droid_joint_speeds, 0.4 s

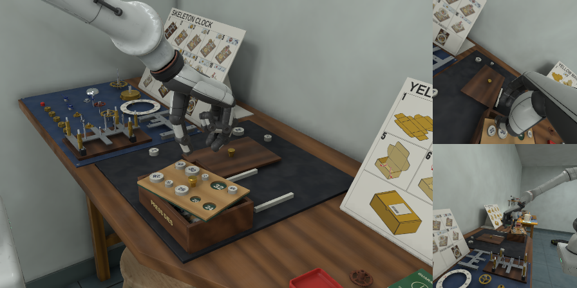R joints 2 -4 126 -2 25 -12, 576 9 121, -1 0 -100, 100 0 -1, 37, tips 22 37 177, 34 96 178, 9 95 178, -14 57 91, -30 55 83. Torso joints 469. Base. Camera 178 -754 555, 44 78 -45, 87 -49 1

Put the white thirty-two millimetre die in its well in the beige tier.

[-0.33, 0.51, -0.49, -0.56, -0.01, 0.79, 0.72, 0.000, 0.000, 0.000, 0.000, 0.000, 0.000, 0.000, 0.000, 0.000, 0.000, -0.002, 0.003, -0.001, 0.000, 0.003, 0.000, 0.000, 0.000, 0.000]
